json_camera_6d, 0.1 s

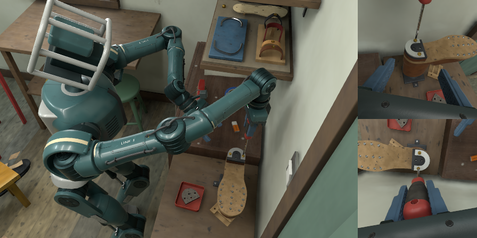R 236 32 1050, -3 68 73, -9 -73 67, 32. L 126 45 1159, 68 72 13, -56 63 -54, 76. Base. Camera 1186, 0 -65 -76
{"right": {"position": [0.236, 0.032, 1.050], "rotation": [-0.996, 0.043, -0.080, -0.086, -0.733, 0.675], "gripper": 0.032}, "left": {"position": [0.126, 0.045, 1.159], "rotation": [0.477, -0.292, -0.829, -0.560, 0.625, -0.543], "gripper": 0.076}, "base": [0.000, 0.000, 0.000]}

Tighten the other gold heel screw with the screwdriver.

{"right": {"position": [0.236, 0.035, 1.054], "rotation": [-0.996, 0.041, -0.079, -0.084, -0.733, 0.675], "gripper": 0.000}, "left": {"position": [0.126, 0.045, 1.159], "rotation": [0.477, -0.292, -0.829, -0.560, 0.626, -0.543], "gripper": 0.076}, "base": [0.000, 0.000, 0.000]}
